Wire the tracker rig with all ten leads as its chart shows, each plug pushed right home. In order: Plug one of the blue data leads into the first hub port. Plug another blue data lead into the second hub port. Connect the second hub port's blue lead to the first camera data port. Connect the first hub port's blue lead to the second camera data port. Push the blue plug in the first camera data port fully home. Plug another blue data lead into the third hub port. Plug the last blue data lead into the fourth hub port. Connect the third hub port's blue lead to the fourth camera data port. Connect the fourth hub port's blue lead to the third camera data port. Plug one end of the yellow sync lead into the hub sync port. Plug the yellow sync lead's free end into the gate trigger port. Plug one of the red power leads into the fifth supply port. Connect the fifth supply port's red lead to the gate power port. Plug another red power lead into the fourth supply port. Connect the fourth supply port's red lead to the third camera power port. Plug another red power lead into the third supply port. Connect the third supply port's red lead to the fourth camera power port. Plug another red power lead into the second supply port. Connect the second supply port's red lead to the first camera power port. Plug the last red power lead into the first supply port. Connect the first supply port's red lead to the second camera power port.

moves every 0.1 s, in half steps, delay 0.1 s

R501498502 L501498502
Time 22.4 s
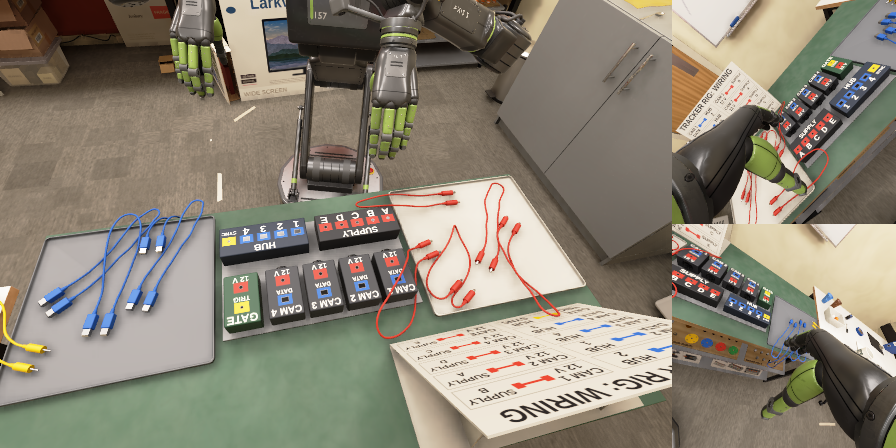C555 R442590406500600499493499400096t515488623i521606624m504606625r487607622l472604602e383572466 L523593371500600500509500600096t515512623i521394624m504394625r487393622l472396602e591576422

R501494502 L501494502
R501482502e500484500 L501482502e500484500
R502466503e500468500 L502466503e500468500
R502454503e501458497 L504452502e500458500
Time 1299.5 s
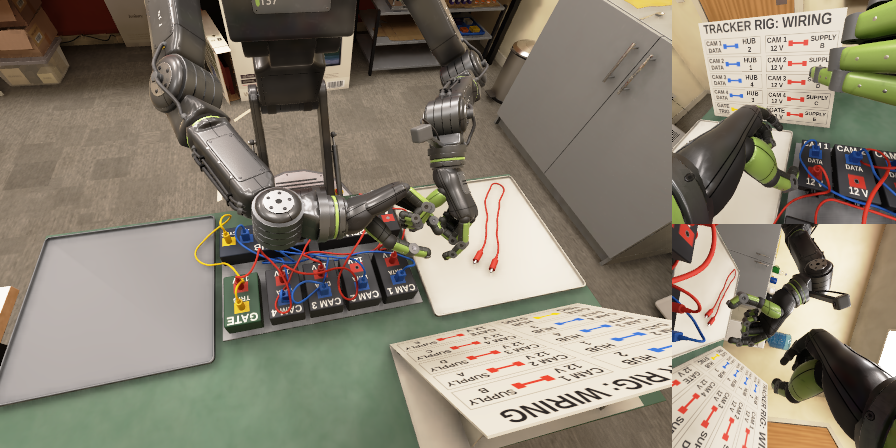C555 R539594314586532459549477584013t515527624i515567625m506543574r490541566l478539559e440577370 L549621327464587465437505578042t514492619i515413621m506456574r490459566l479461559e582598432

R472492562504470500500 L504502507507536489500
R473502563503470501500 L504502507507536489500
R472506565502470499500 L507502507506534487500
R473508566503468498500 L504504510504534488500
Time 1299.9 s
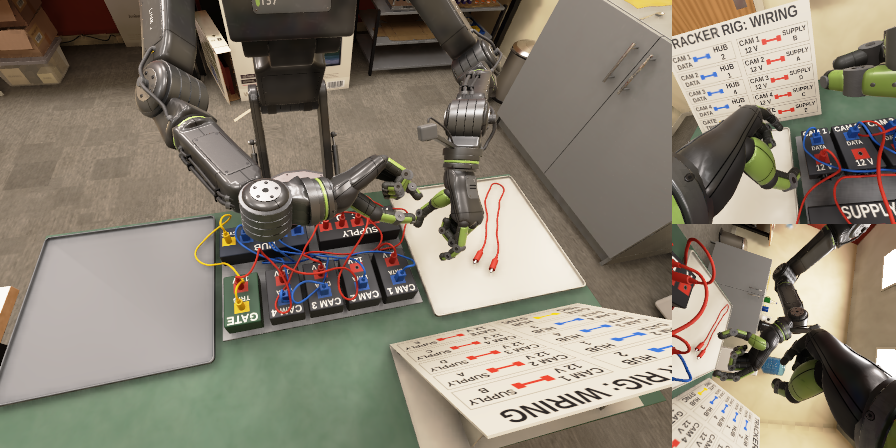C555 R533592328592533480529476593013t515527624i515567625m506543574r490541566l478539559e434579370 L550622329464591480460504592044t515494620i515413621m506456574r490459566l479461559e587593432

R473508563504468500500e494502501 L504502510504534488500
R473508563503468501500 L504502510503534486500
R473508563503470501500 L503504508500536486500
R475508562503472501500 L503504508500536486500
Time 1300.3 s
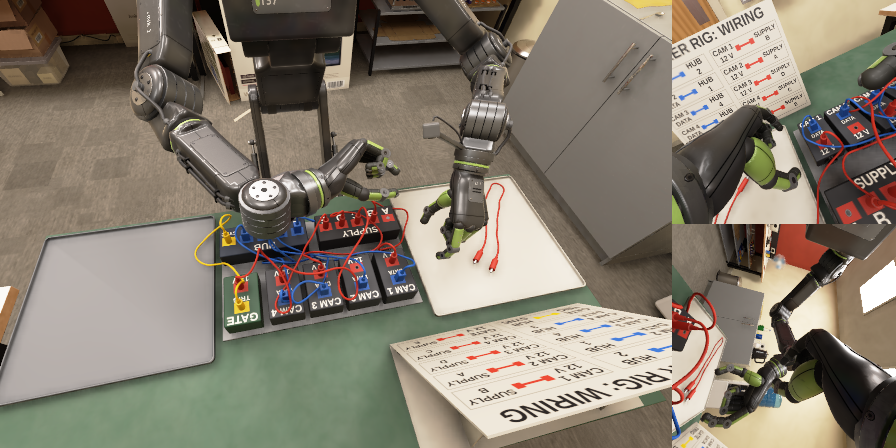C555 R528595342594533502507473596013t515527624i515567625m506543574r490541566l478539559e431582370 L552624331470595492486504599044t515494620i515413621m506456574r490459566l479461559e590588431

R476508557503472501500 L504504510502534487500
R482506544503478501500 L504502510500534486500
R490504530501486502500 L502504511499534487500
R493500516500492500500 L504504510497534488500e505484492
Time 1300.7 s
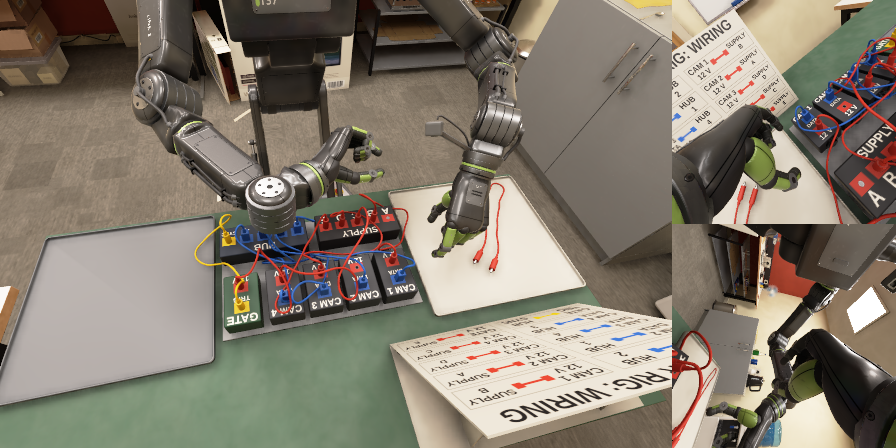C555 R523597355592534522488471595013t515527624i515567625m506543574r490541566l478539559e430585372 L553625333480598500516503599044t515494620i515413621m506456574r490459566l479461559e591585430

L505504511496536486500
L505504511496536486500
L502504511497534488500
L502504511494534487500
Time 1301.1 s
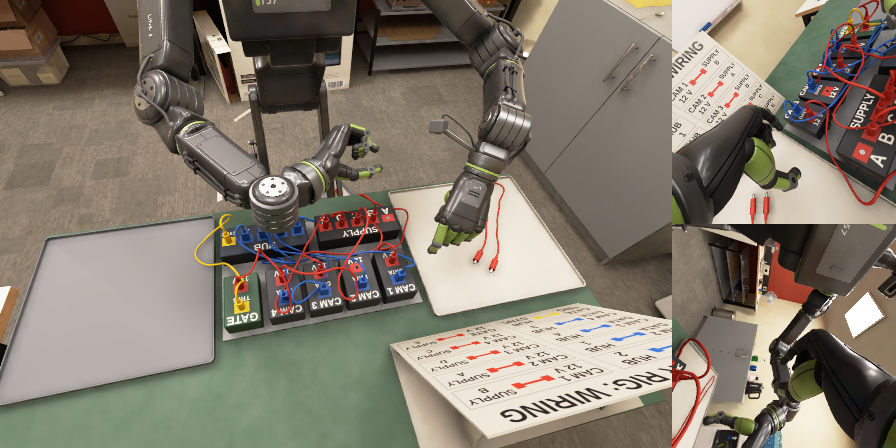C555 R522597357591534524485471595013t515527624i515567625m506543574r490541566l478539559e431584372 L555627335491600501542503591044t515494620i515413621m506456574r490459566l479461559e592582429

L501504513493534488500
L503504512493534488500
L505504511493536488500
L505504511492536491500
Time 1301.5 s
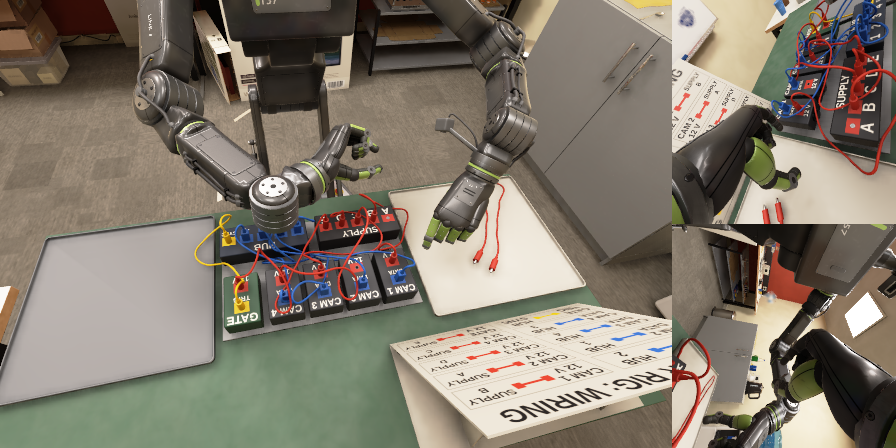C555 R522597356591534524485471595013t515527624i515567625m506543574r490541566l478539559e431584372 L556628337499600498562502579044t515494620i515413621m506456574r490459566l479461559e593582429

L503504512490534492500
L504504514489534490500
L504504514489534490500
L506504513490534492500
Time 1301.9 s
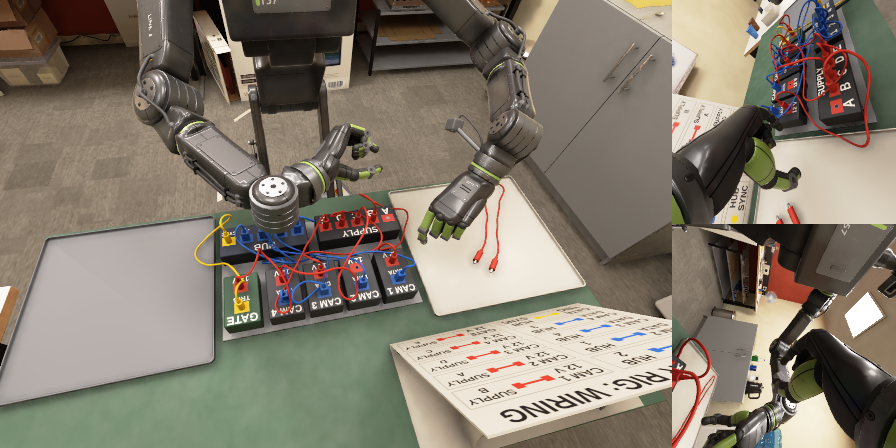C555 R522597356591534524485471595013t515527624i515567625m506543574r490541566l478539559e431584372 L558630340505599489582502557044t515494620i515413621m506456574r490459566l479461559e593582430

L506504513489536493500
L506504513487536494500
L506506513487534494500
L506506513488534496500
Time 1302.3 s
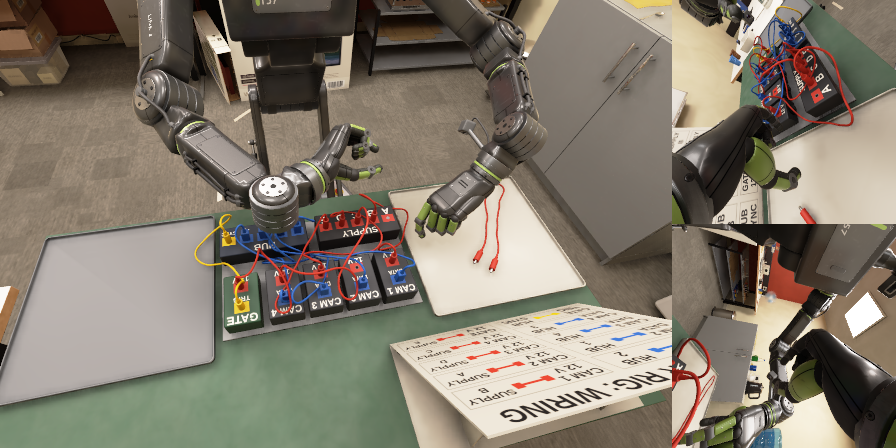C555 R522597356591534524485471595013t515527624i515567625m506543574r490541566l478539559e431584372 L560631342506597478595502533044t515494620i515413621m506456574r490459566l479461559e593583431

L506504513488534496500
L506504513486534497500
L507506515487534498500
L507506512487536498500
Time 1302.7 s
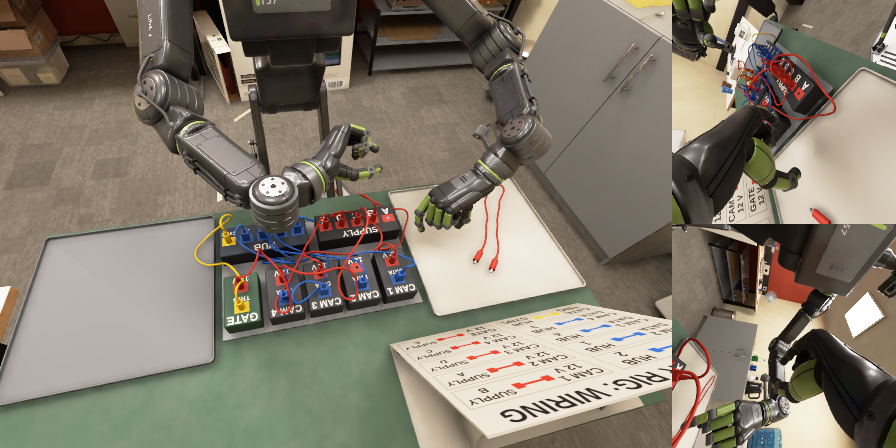C555 R522597356591534524485471595013t515527624i515567625m506543574r490541566l478539559e431584372 L561633344502595467600501507044t515494620i515413621m506456574r490459566l479461559e593584432

L507504512487536498500
L506504513487534501500
L506504513488532503500
L504504510491524501500
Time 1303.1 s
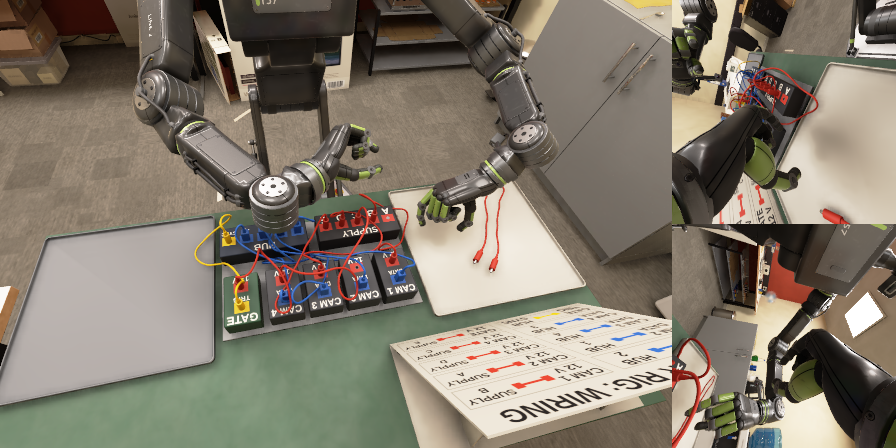C555 R522597356591534524485471595013t515527624i515567625m506543574r490541566l478539559e431584372 L563634346493591460599500484044t515494620i515413621m506456574r490459566l479461559e593584432

L501502506494516501500
L499500503497508499500
hold
L498496501500500500500
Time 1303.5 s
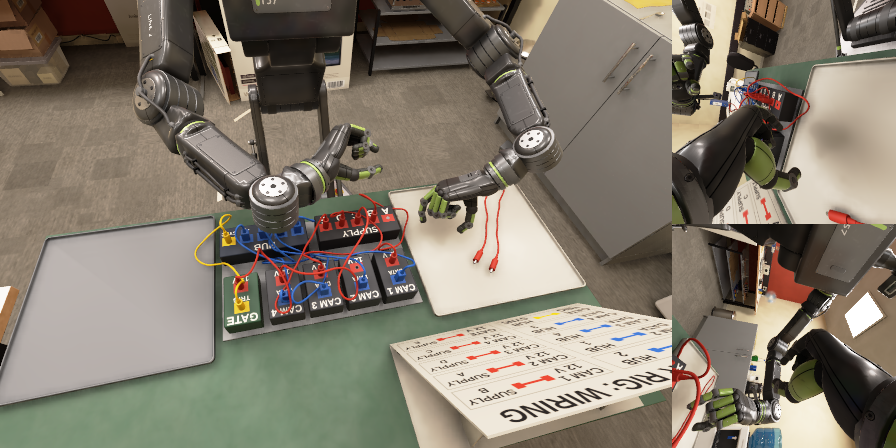C555 R522597356591534524485471595013t515527624i515567625m506543574r490541566l478539559e431584372 L563635347487589456596500470044t515494620i515413621m506456574r490459566l479461559e592585431

hold
hold
B500501500
B500506497
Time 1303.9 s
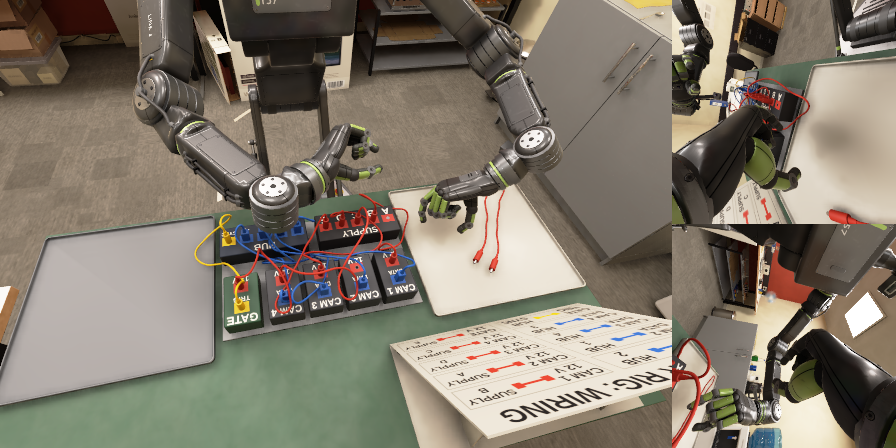C555 R522597356591534524485471595013t515527624i515567625m506543574r490541566l478539559e431584372 L563635347486589456596500470044t515494620i515413621m506456574r490459566l479461559e592585431

B501515491
B502526484
B503536478
B504545473
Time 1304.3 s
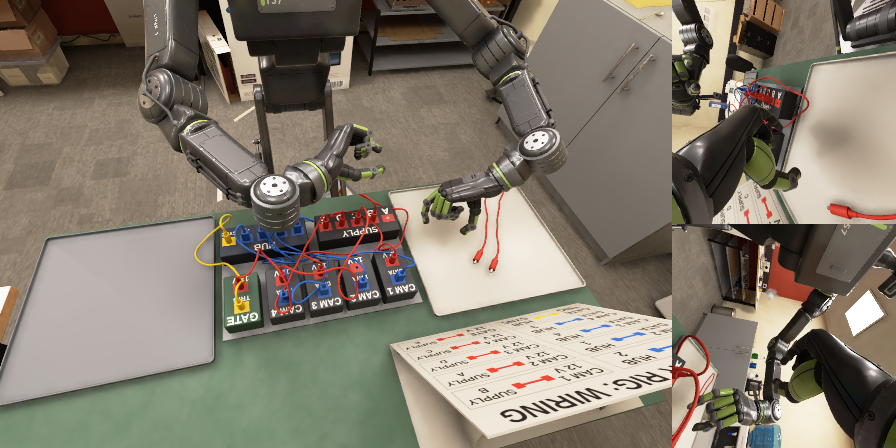C555 R524597356592533522488471595013t515527624i515567625m506543574r490541566l478539559e435584374 L565635345486589457595500468044t515494620i515413621m506456574r490459566l479461559e598585429

B505551469
B505555467
B505556466
B506556466
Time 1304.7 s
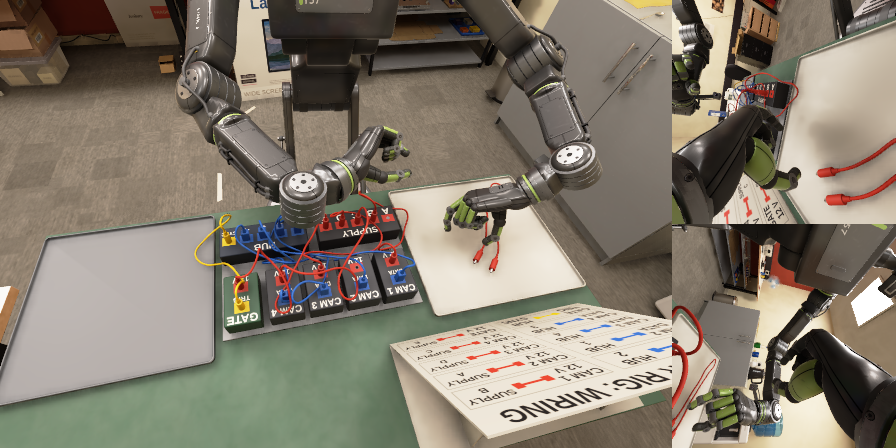C555 R537597354593534513497471596013t515527624i515567625m506543574r490541566l478539559e448584380 L577635340481589458592500460044t515494620i515413621m506456574r490459566l479461559e616585420

B505553468
B504548471
B504542475
B503533479
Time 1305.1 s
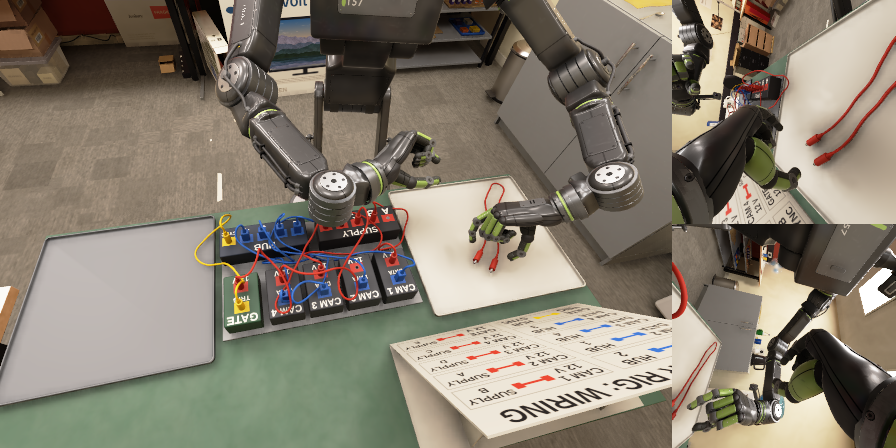C555 R550597351594534504506471596013t515527624i515567625m506543574r490541566l478539559e464584385 L588635332477589460587500451044t515494620i515413621m506456574r490459566l479461559e634585409

B502523486
B501512493
hold
hold
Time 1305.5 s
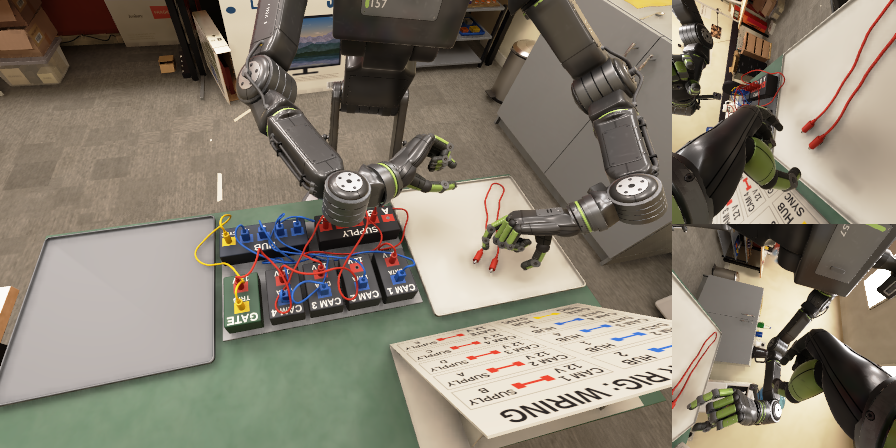C555 R556597348594534500511471595013t515527624i515567625m506543574r490541566l478539559e470584387 L593635328475589462585500447044t515494620i515413621m506456574r490459566l479461559e642585402

hold
hold
hold
hold
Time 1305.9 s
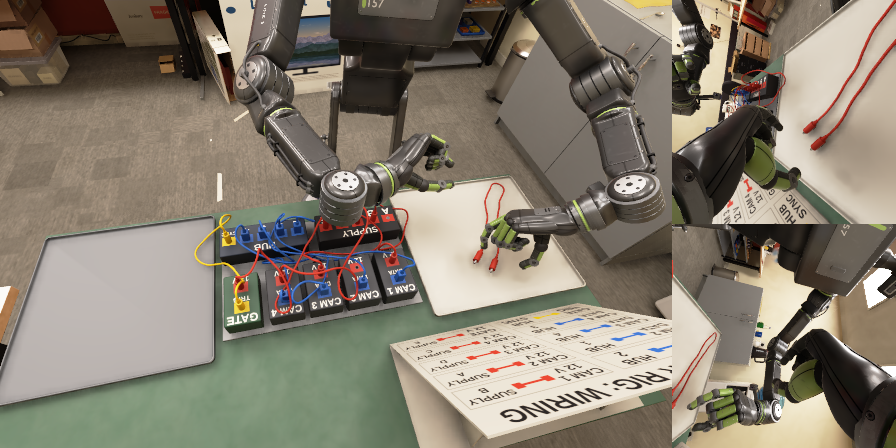C555 R555597349594533500510471595013t515527624i515567625m506543574r490541566l478539559e471584387 L592635329476589461585500447044t515494620i515413621m506456574r490459566l479461559e642585403

hold
hold
L502500503495500503500
R499498503 L508506505488500507500
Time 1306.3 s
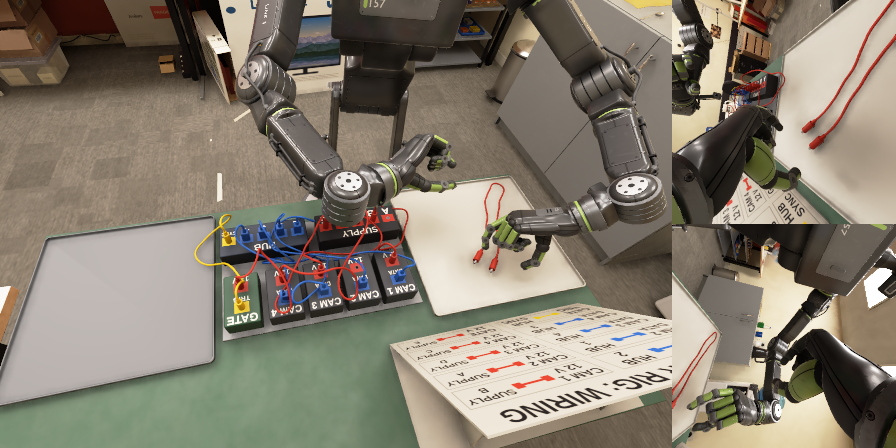C555 R555597349594534500510471595013t515527624i515567625m506543574r490541566l478539559e471584387 L593635329475589461585500447044t515494620i515413621m506456574r490459566l479461559e643585403

L516514507481502512500
L520518506474504516500
L521522508471504518500
L520522506469502519500
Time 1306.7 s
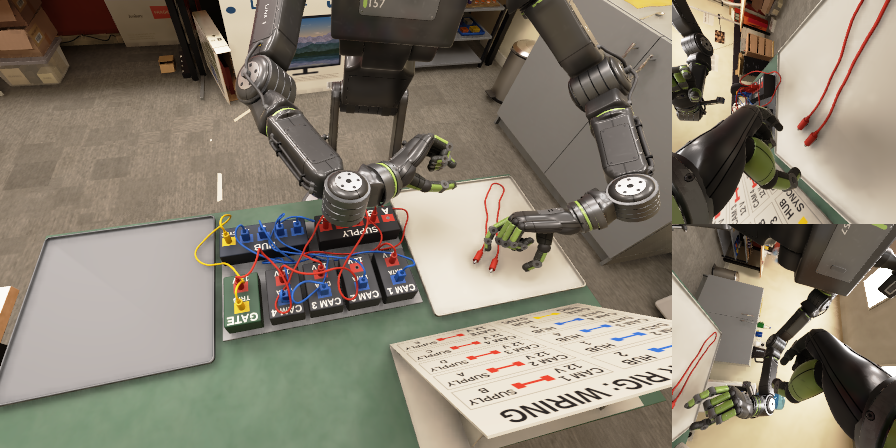C555 R556597349594534500510471595013t515527624i515567625m506543574r490541566l478539559e471584387 L596638329468581451584500446044t515494620i515413621m506456574r490459566l479461559e645588409

L520524506471502518500
L518524506476502515500
L508526505485500509500
L500526504493500504500
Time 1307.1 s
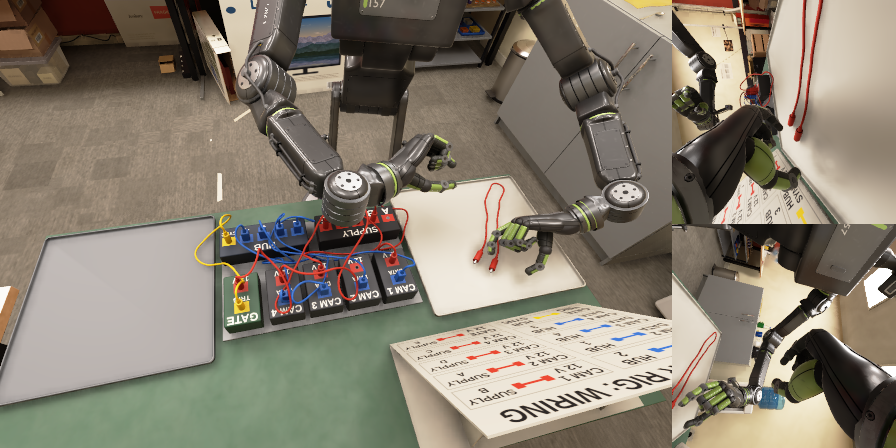C555 R555597349594534500510471595013t515527624i515567625m506543574r490541566l478539559e471584387 L600643329457564436583500444044t515494620i515413621m506456574r490459566l479461559e646593416

L489518509
L482510513
L477504516
L479500515
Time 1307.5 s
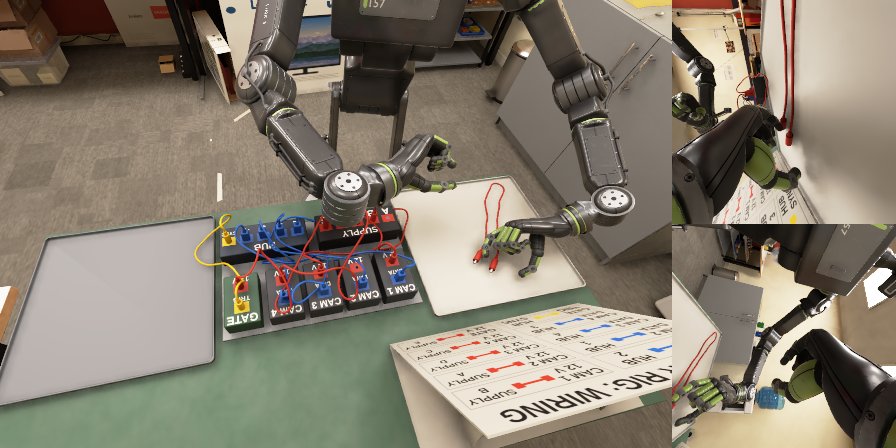C555 R555597348594534500510471595013t515527624i515567625m506543574r490541566l478539559e471584387 L598647331456561434583500444044t515494620i515413621m506456574r490459566l479461559e644596418

L486500511
Li501499501
hold
Li501498501
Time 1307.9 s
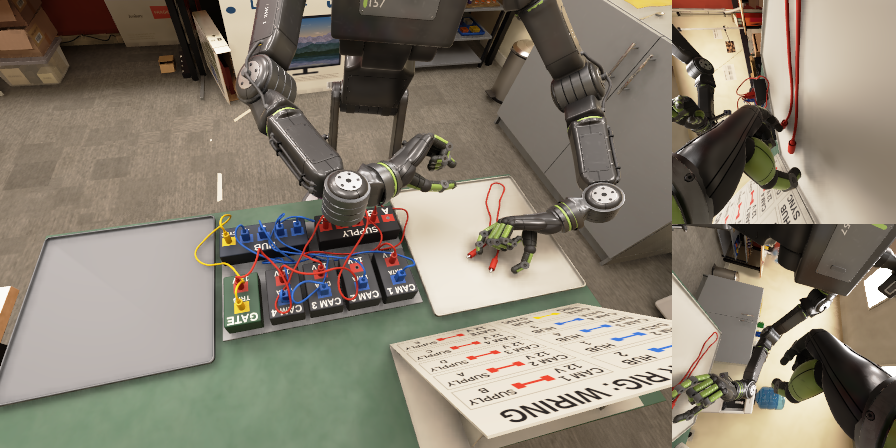C555 R555597349594534500510471595013t515527624i515567625m506543574r490541566l478539559e471584387 L596647332456561434583500445044t515494620i514414621m506456574r490459566l479461559e645596420

hold
Li502498500
Lt500499499i502500498
Lt500492492i502511486
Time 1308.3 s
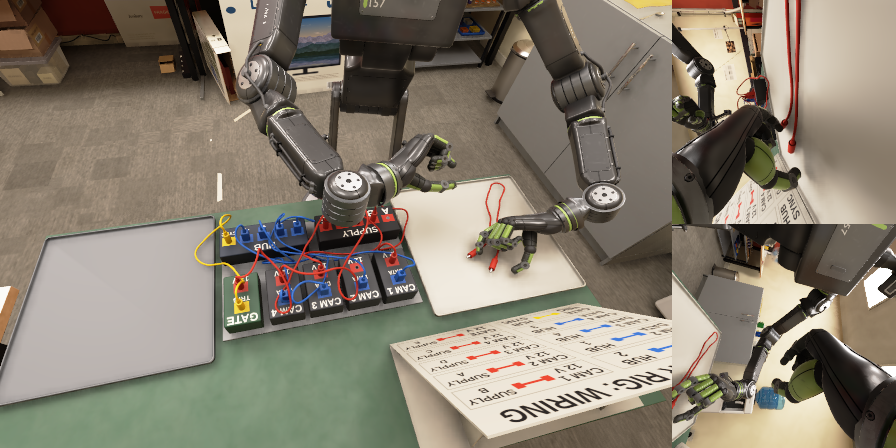C555 R555597349594534500510471595013t515527624i515567625m506543574r490541566l478539559e471584387 L596647332456561434583500445044t515494620i514414621m506456574r490459566l479461559e645596420

Lt501488487
Lt501489488i501510490
Lt501491494i501508498
Lt501492498i501510500
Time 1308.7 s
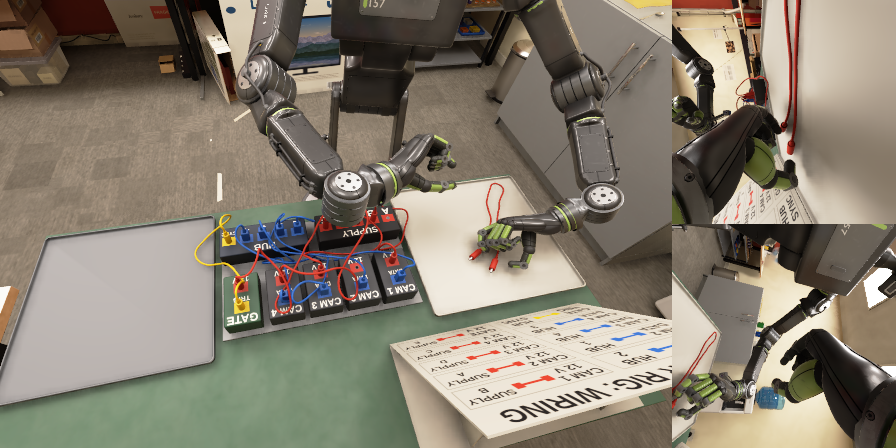C555 R555597349594534500510471595013t515527624i515567625m506543574r490541566l478539559e471584387 L595648332456561434583500444025t516481607i516426608m506456574r490459566l479461559e645596420

Lt501490499i500505500
Lt501494500i500503500
Lt500497498i501507497m500500499r500500498l500500499
Lt500501500i500502500m500500501r500501500l500500501
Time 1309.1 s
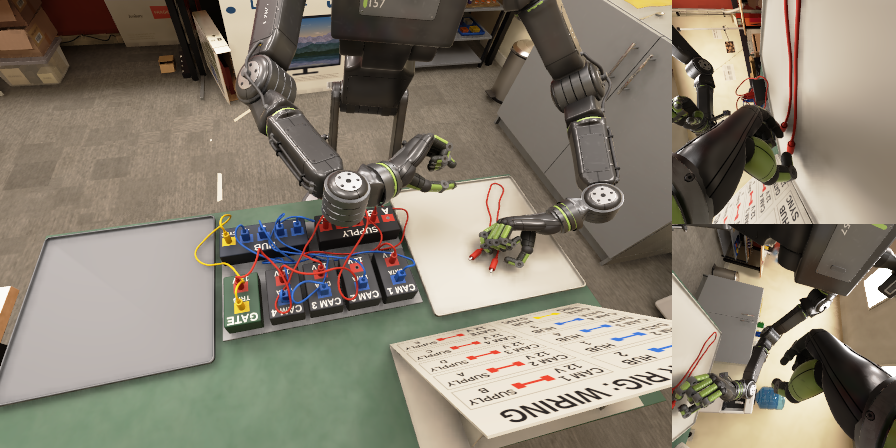C555 R555597349594534500510471595013t515527624i515567625m506543574r490541566l478539559e471584387 L596648333456561434583500444012t517472606i517433608m506456574r490459566l479461559e645596420

Lt500499500m500500501l500500501
Lt501497499i501504499m500501500r499500500l501500500
Lt500501500i500500501m499500500r500499500
Lt500500501i500499500m500499500
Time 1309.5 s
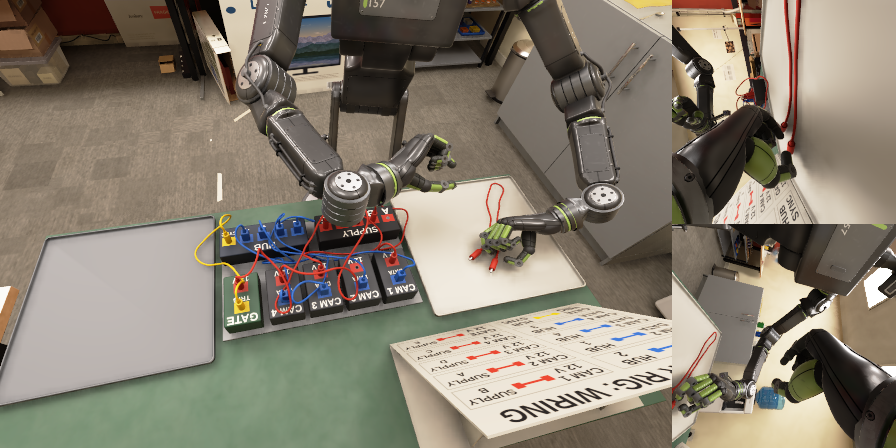C555 R555597349594534500510471595013t515527624i515567625m506543574r490541566l478539559e471584387 L596648333456561434583500444008t518470605i518438607m506457574r490460566l479461560e645596420

Lt500501501m500499500
hold
hold
L497498502
L494500499
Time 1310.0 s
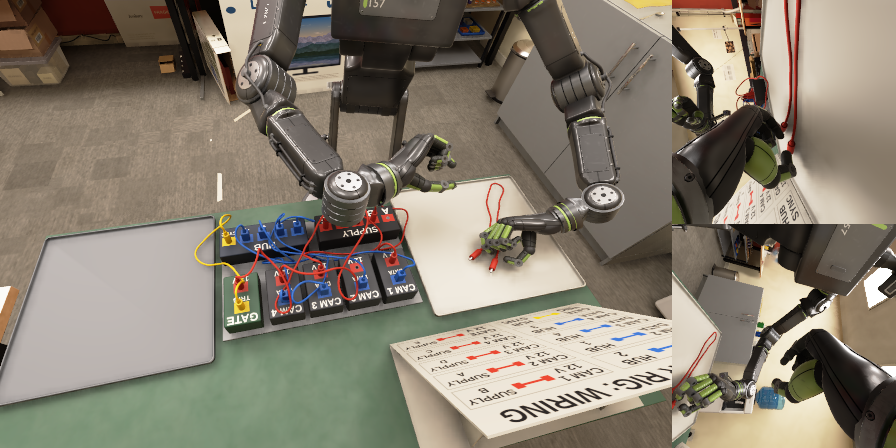C555 R555597349594534500510471595013t515527624i515567625m506543574r490541566l478539559e471584387 L595648332456561434583500444010t518471606i518435607m506456574r490459566l479461559e645596420

L492504495
L493506493
L493506493
L491506494
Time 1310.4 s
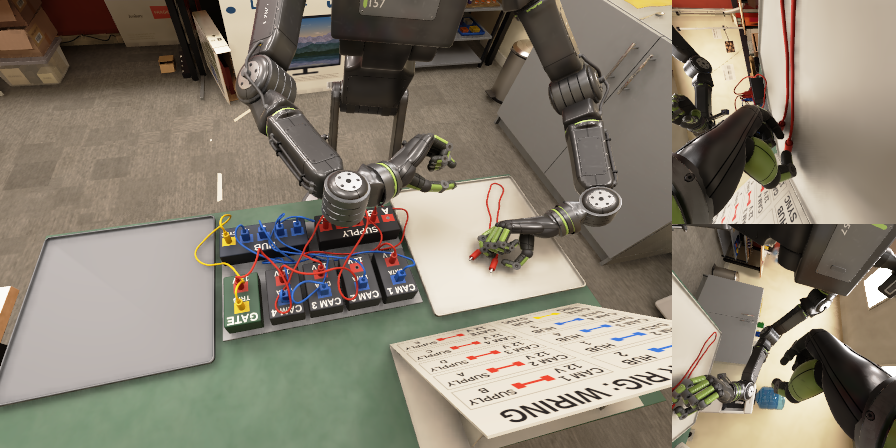C555 R555597349594534500510471595013t515527624i515567625m506543574r490541566l478539559e471584387 L594649331456561434583500444010t518471606i518435607m506456574r490459566l479461559e643597418

L492506495
Li500500501
L496504500
hold
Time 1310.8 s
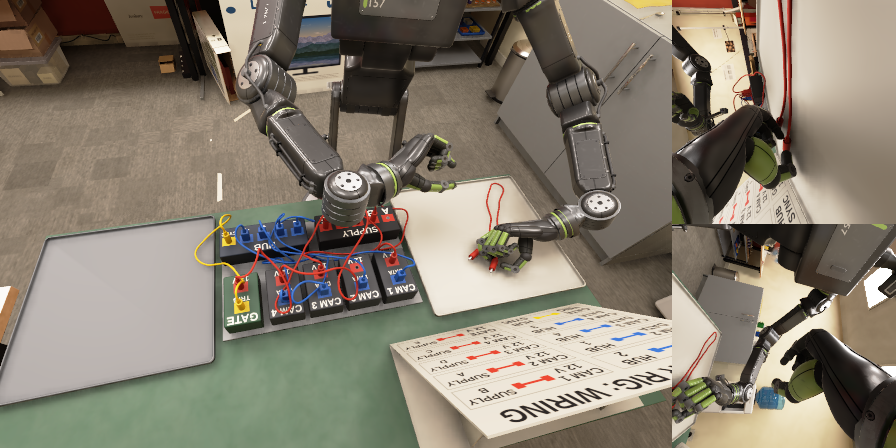C555 R555597349594534500510471595013t515527624i515567625m506543574r490541566l478539559e471584387 L594650329456561434583500444010t518471606i518436608m506456574r490459566l479461559e641598416

Li500499501
hold
Lt500496500i500502500
Lt500497499i500502499
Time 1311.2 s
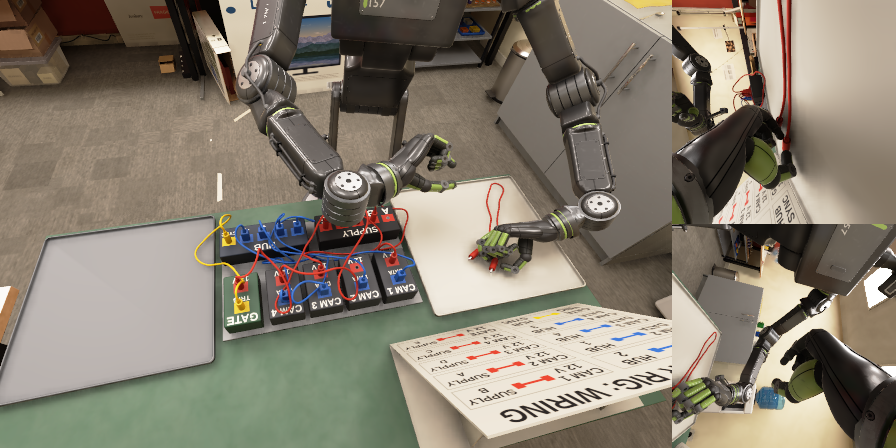C555 R555597349594534500510471595013t515527624i515567625m506543574r490541566l478539559e471584387 L594650329456561434583500444010t518471606i518436608m506456574r490459566l479461559e641598416

Lt500495498i501505498m500500497r500500497l500500498
Lt500495498i501506498l500500497
Li501505498m500500497r500500497
Lt501496499i501503499m500500497r500500497l501500497
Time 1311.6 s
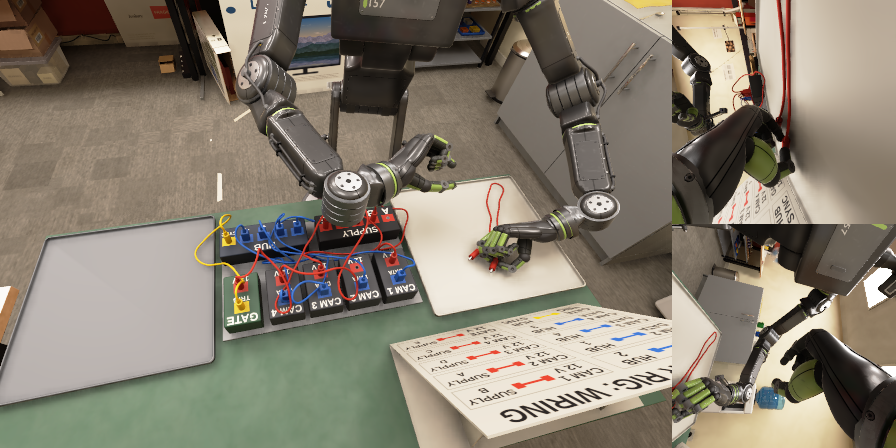C555 R555597349594534500510471595013t515527624i515567625m506543574r490541566l478539559e471584387 L593650329456561434583500444002t518465605i519442606m506456571r490460563l479461557e641598416

Li501503499m500500497
L498500504m500500497r500500497l500500498
L498502504t500498500i500502500m500500497r499500497l500500498
L498504504t500499500m500500497l500499498
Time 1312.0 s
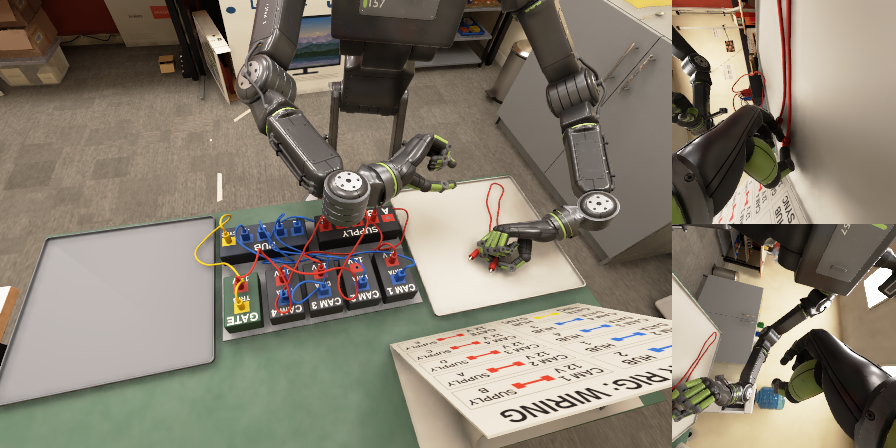C555 R555597349594534500510471595013t515527624i515567625m506543574r490541566l478539559e471584387 L593650329456561434583500445001t518465605i519442606m506456567r490460560l479461554e641598416

L496506505i500501500r499499499l500499499
Lt501500500m500500501l500499500
Li500500501m500500503r500499502l500500502
Lt500501500
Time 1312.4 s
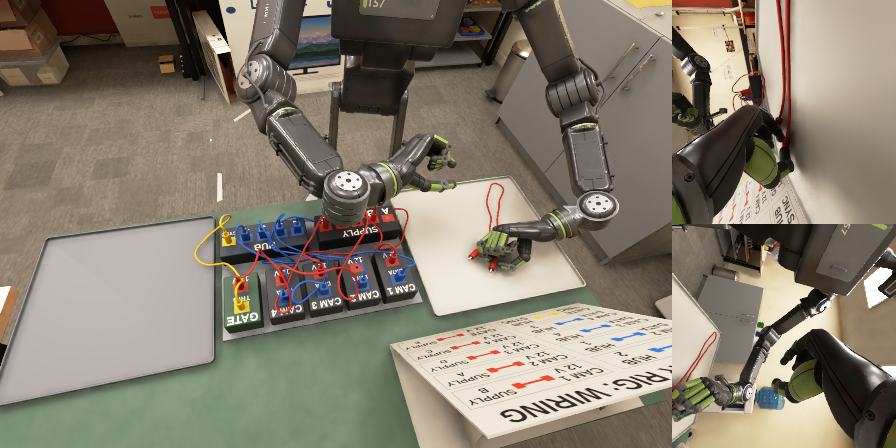C555 R555597349594534500510471595013t515527624i515567625m506543574r490541566l478539559e471584387 L593650329456561434583500445001t518465605i518442607m506456567r490459559l478460554e641598416

Li500499500m500500503r500500503l501501503
Li500499500m500500503
L498504504t500499500r500500502
Lt500499501i500500501m500500502l500500501
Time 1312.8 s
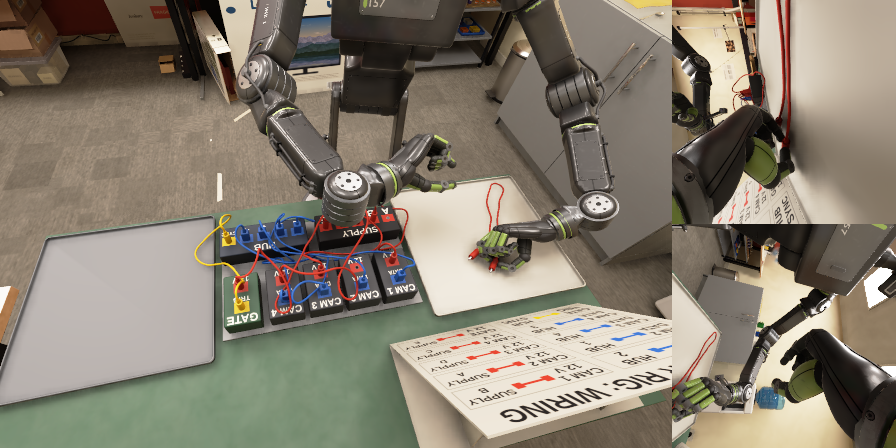C555 R555597349594534500510471595013t515527624i515567625m506543574r490541566l478539559e471584387 L593650329456561434583500444002t517466605i518441607m506456570r490459562l479460556e641598416

Lr500500501l500500501
Lm500500501r500500501
L498502504t500501500i500498500m500500502r500500502l500500501
L498500504t500503500i499496500m500500502l500500502
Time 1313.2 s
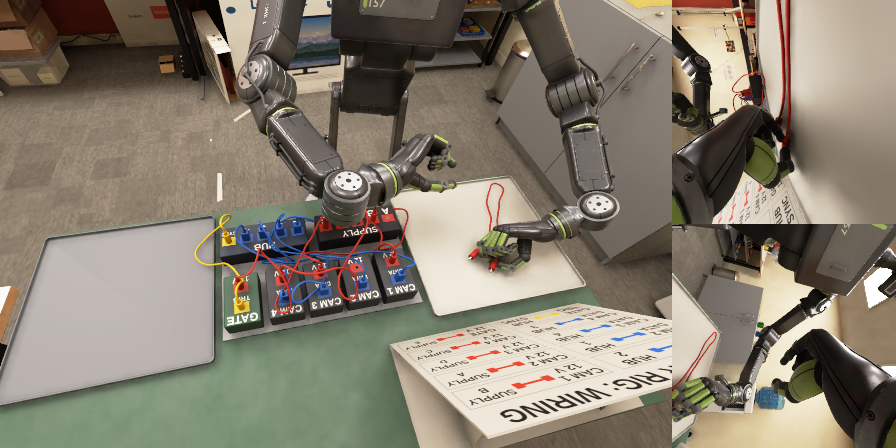C555 R555597349594534500510471595013t515527624i515567625m506543574r490541566l478539559e471584387 L593650329456561434583500444002t517466606i518441607m506457571r490459564l478461557e641598416

L499498503t500504501i499495501m500500502r500500502
L503496501t500503500m500500502
L508496497i499497500r500501501
L510496494
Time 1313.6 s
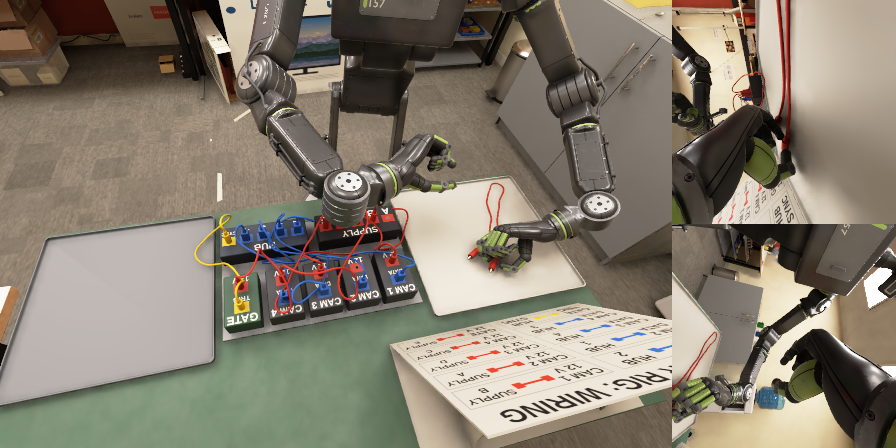C555 R555597349594534500510471595013t515527624i515567625m506543574r490541566l478539559e471584387 L594650329456561434583500444008t517469606i518436608m506457574r490459566l478461559e641598416

L509496495i500500499
L507498496i500501500
L503500498
L500502500
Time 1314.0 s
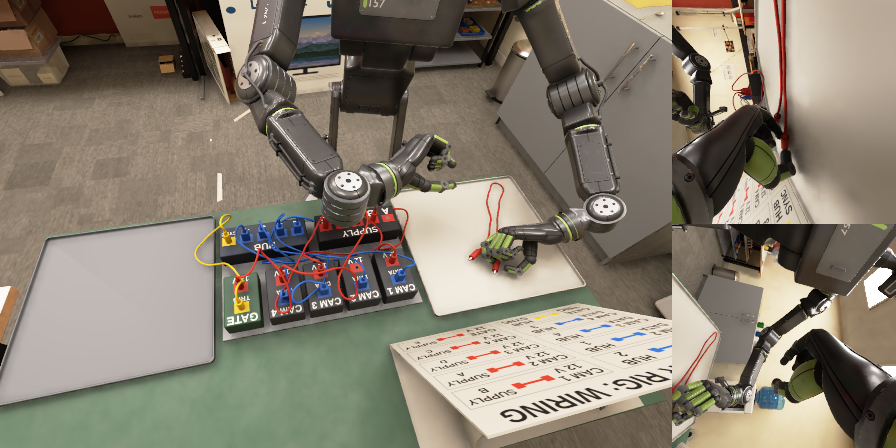C555 R555597349594534500510471595013t515527624i515567625m506543574r490541566l478539559e471584387 L596650328456561434583500444008t517469606i518436608m506457574r490460566l478461559e641597415

L498500504
hold
L497498502
hold
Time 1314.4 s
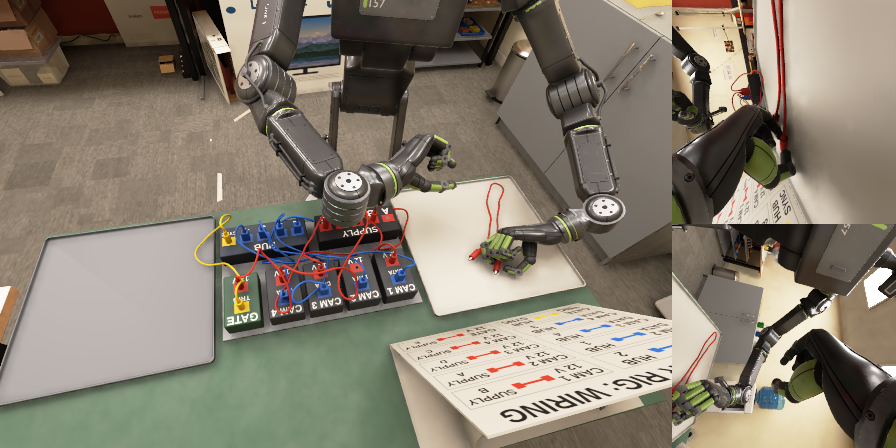C555 R555597349594534500510471595013t515527624i515567625m506543574r490541566l478539559e471584387 L596651328456561434583500444008t517469606i518436608m506457574r490460566l478461559e641598415

hold
hold
L499496506
L501496509e508494502
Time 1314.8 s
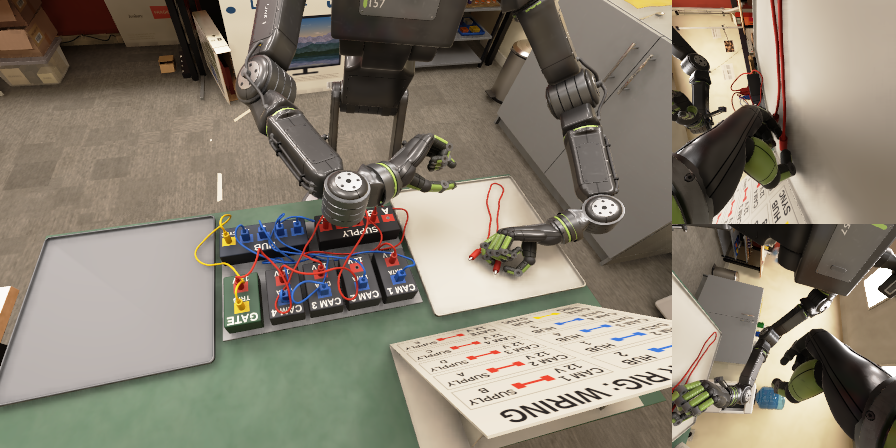C555 R555597349594534500510471595013t515527624i515567625m506543574r490541566l478539559e471584387 L596651328456561434583500444008t517469606i518436608m506457574r490460566l478461559e641598415

hold
hold
L497496502
hold
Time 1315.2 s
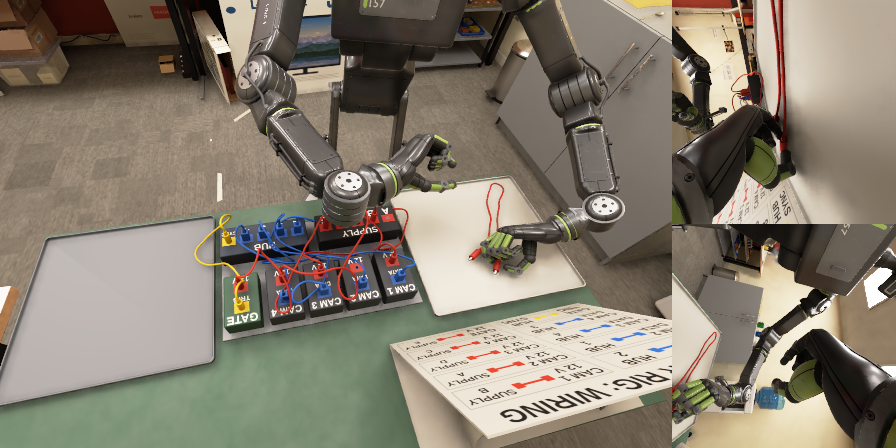C555 R555597349594534500510471595013t515527624i515567625m506543574r490541566l478539559e471584387 L596651329456561434583500444008t517469606i518436608m506457574r490460566l478461559e642597415

Lt500499500i500501500
Lt500495500i500505500
hold
Li501505500
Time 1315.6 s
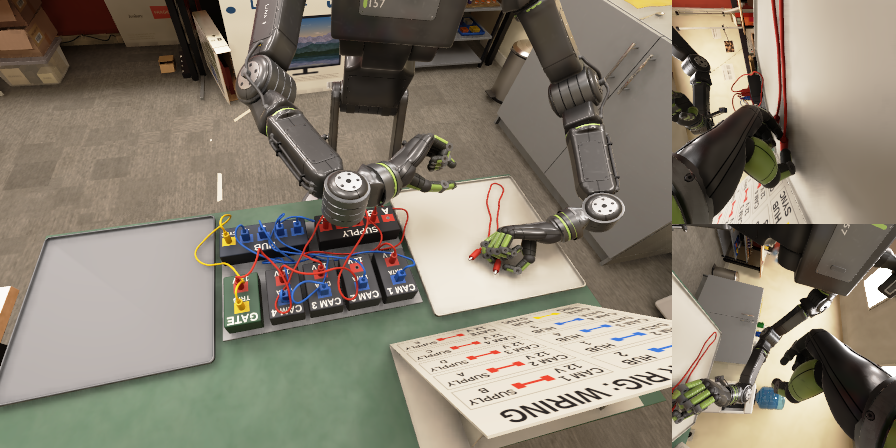C555 R555597349594534500510471595013t515527624i515567625m506543574r490541566l478539559e471584387 L596651329456561434583500444003t517466606i518440608m506457574r490460566l478461559e642597416

Li501505500
Lt500502500i500502499
Lt501499498i501503497m500500498r500499498l501500499
Lt501496497i501505496m500500497r500500497l501500497
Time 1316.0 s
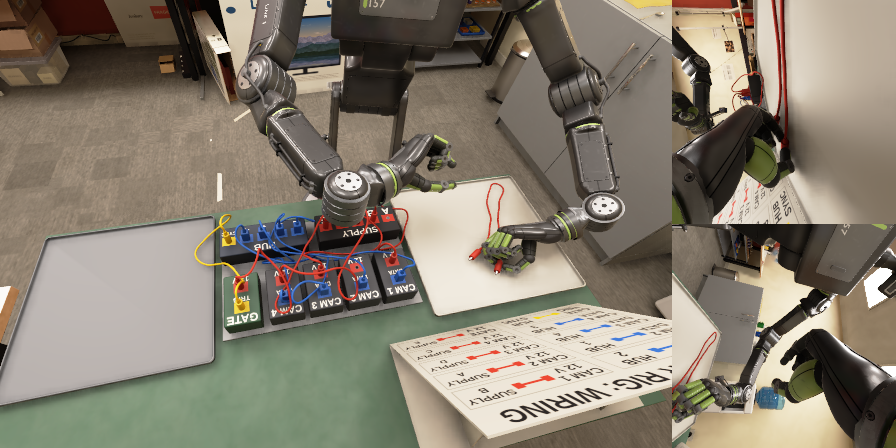C555 R555597349594534500510471595013t515527624i515567625m506543574r490541566l478539559e471584387 L596651329456561434583500444002t517467607i518442608m506457574r490460566l478461559e642597416

Li501504498m500500497
Lt501494498i501505499m500500497r500500497
Lm500500497r500500497l501500498
Lm500500497l501499498
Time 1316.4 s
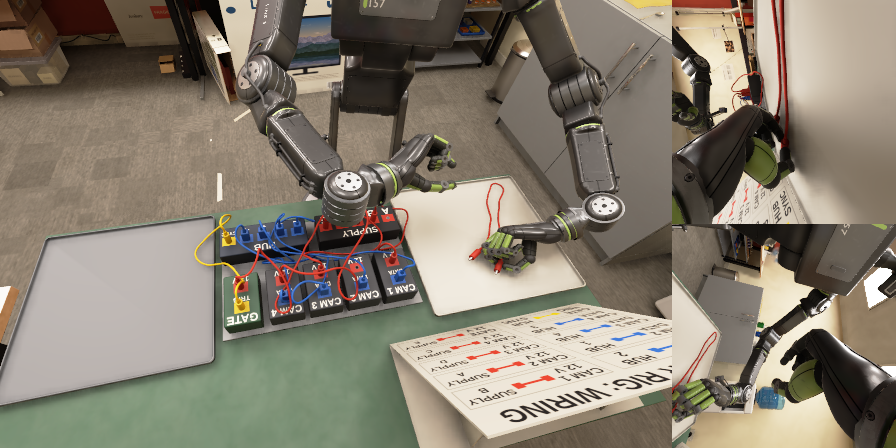C555 R555597349594534500510471595013t515527624i515567625m506543574r490541566l478539559e471584387 L596651329456561434583500444001t518466606i519442608m507457570r490460562l479460556e642597416

Lt500493497i500506497m500500497r500500497l500500498
Lm500500497l500500498
hold
Lm500500498r500500498l500500498
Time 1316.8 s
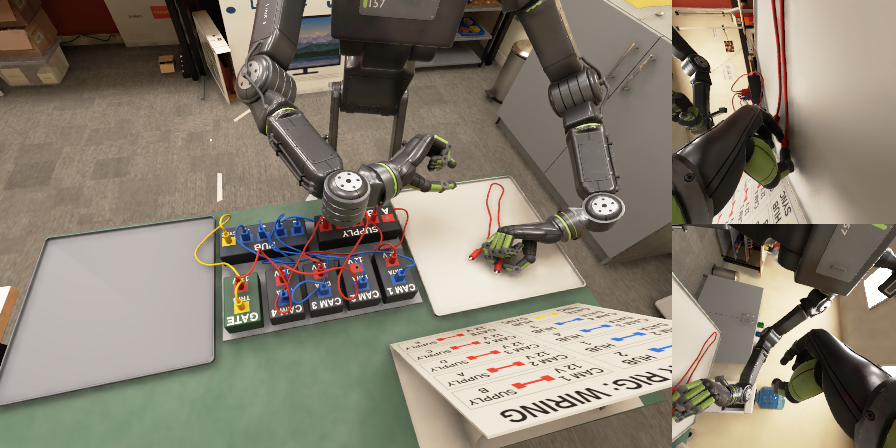C555 R555597349594534500510471595013t515527624i515567625m506543574r490541566l478539559e471584387 L596651329456561434583500444001t517466606i518443608m507457567r490460559l479460554e642597416

Lt501497499i501503499m500500499r500500499l500500499
Lt500501500i500499500m500500501r500500501l500500501
Lt500503500i500498500
Li499497500
Lt500502500
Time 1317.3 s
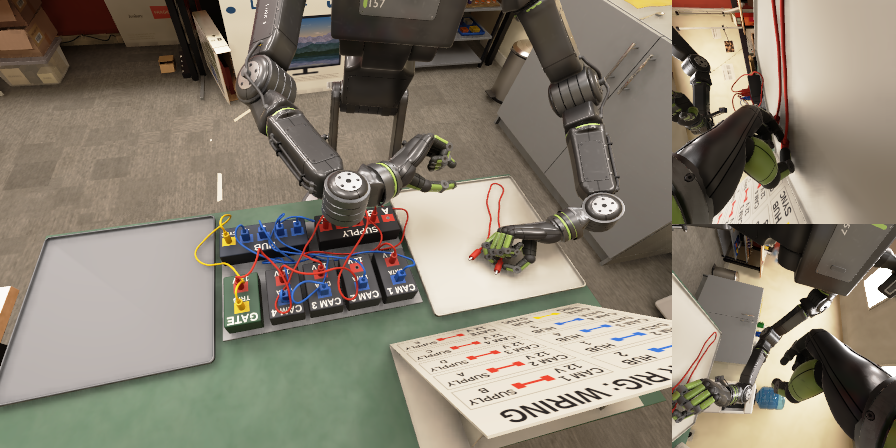C555 R555597349594534500510471595013t515527624i515567625m506543574r490541566l478539559e471584387 L596651329456561434583500444004t517468606i518441608m507457567r490460559l479460554e642597416

Lt500500501i500497500m500500502r500500501l500500501
L498498501t500499500i500498500m500500504r500500502l500500502
L497498499m500500505
L496498498m500500505r500500502l500500502
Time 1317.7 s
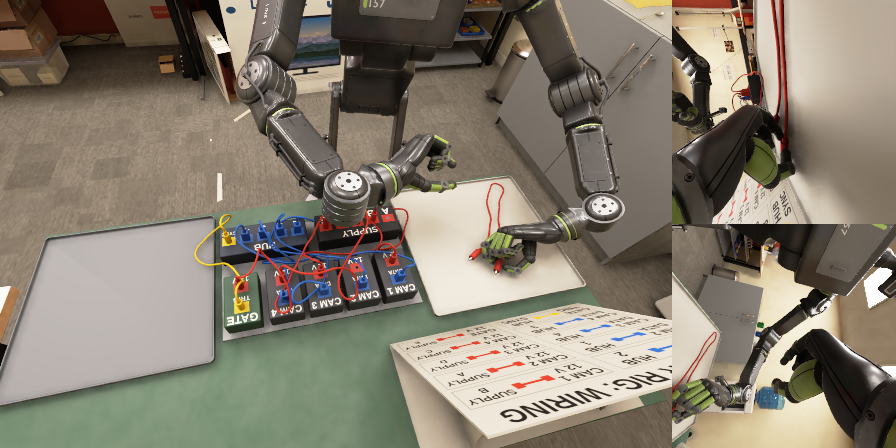C555 R555597349594534500510471595013t515527624i515567625m506543574r490541566l478539559e471584387 L596651329456561434583500444006t517468607i518438608m507457569r490460561l478460555e642597415

Lr500500502
Lr500500502l500500502
Lm500500501r500500502
L499498503t500499500i500501500r500500503l501501503
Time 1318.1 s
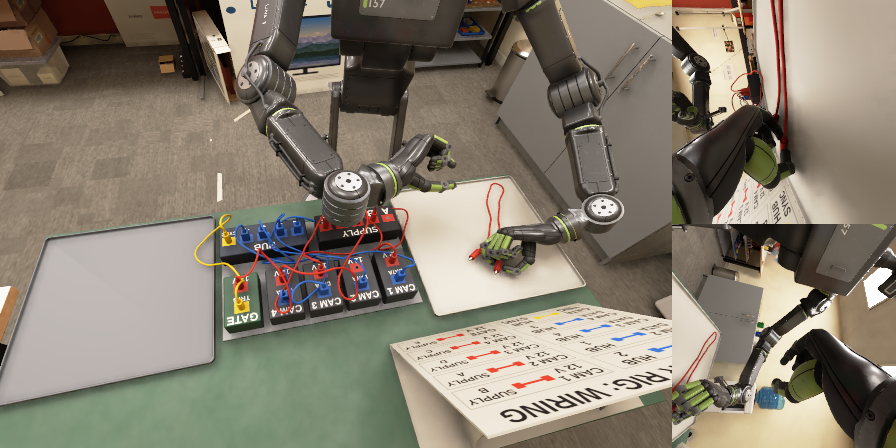C555 R555597349594534500510471595013t515527624i515567625m506543574r490541566l478539559e471584387 L596651328456561434583500444006t517468606i518438608m507457574r490460564l478460558e641597415

Lt500495500i500505500
hold
Li501505500
Lt500501500i500502499
Lt501499498i501504497m500500499r500499499l500499499
